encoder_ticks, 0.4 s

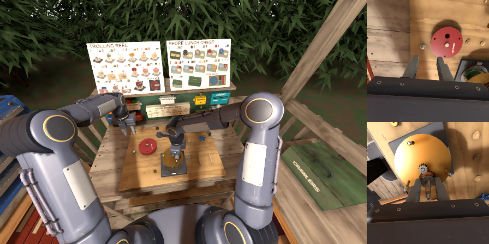R joints -11 40 24 104 -40 57 -16, 414 -28 122, 0 0 -100, 96 -26 0, 28. L joints -8 37 -9 75 -16 69 7, 554 232 184, 0 0 -100, 0 -100 0, 38. Torso joints 566. Base. Camera 54 -11 723, 71 -10 -70, -14 -99 0
1923,2503,2321,3229,1596,2699,1864,28,1958,2470,1950,2904,1869,2834,2127,38,566,0,0,2048

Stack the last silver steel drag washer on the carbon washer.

1924,2504,2321,3228,1597,2700,1863,43,1958,2471,1950,2902,1870,2835,2127,30,566,0,0,2048
